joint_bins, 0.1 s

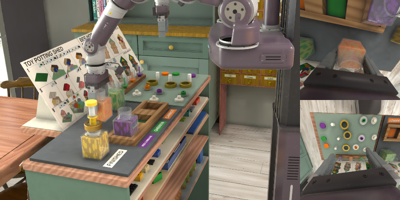R joints 32 20 22 107 0 32 -32, 365 -378 1135, 0 0 -100, 0 100 0, 94. L joints -12 66 13 64 0 37 0, 553 85 970, 1 0 -100, 21 98 0, 74. Torso joints 903. Base. Camera 119 1490 1534, 16 -92 -36, -99 -15 -4

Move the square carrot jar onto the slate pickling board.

128 128 128 128 128 128 128 255 120 120 133 138 128 121 136 163 128 128 128 128
